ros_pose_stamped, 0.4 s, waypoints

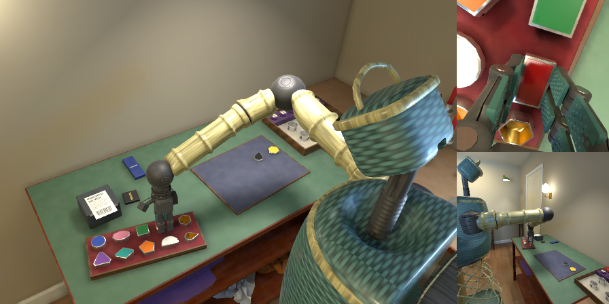R 685 91 48, 0 0 -100, 93 -36 0, 31. Camera -117 576 1156, 55 -53 -65, -67 -75 4
pose: {position: {x: 0.6848, y: 0.0913, z: 0.0479}, orientation: {x: -0.825, y: -0.565, z: 0.000, w: 0.002}}
gripper: {position: 0.0312}

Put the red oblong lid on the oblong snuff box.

pose: {position: {x: 0.6843, y: 0.0912, z: 0.0471}, orientation: {x: -0.825, y: -0.565, z: 0.001, w: 0.002}}
gripper: {position: 0.0413}
